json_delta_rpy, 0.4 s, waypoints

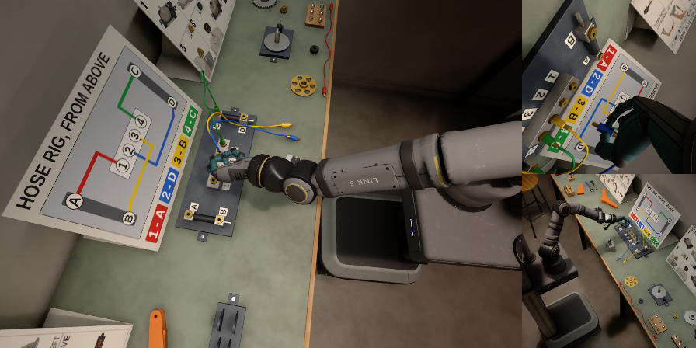R 648 9 956, 48 -78 -40, 85 53 -2, 2, tips 15 27 90, 17 47 91, 6 38 53. Base. Camera 538 267 1476, 2 -38 -92, -100 -9 1

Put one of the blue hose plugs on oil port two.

{"arm": {"position": {"x": 24.8, "y": -8.9, "z": -53.2}, "rotation": {"roll": 2.2, "pitch": 0.0, "yaw": 1.1}, "grip": 0.00, "thumb": {"thumb_x": 2.0, "thumb_y": 11.1, "thumb_z": -5.0}, "index": {"index_x": 0.3, "index_y": -10.6, "index_z": -6.5}, "middle": {"middle_x": 0.0, "middle_y": -0.5, "middle_z": 0.7}}}
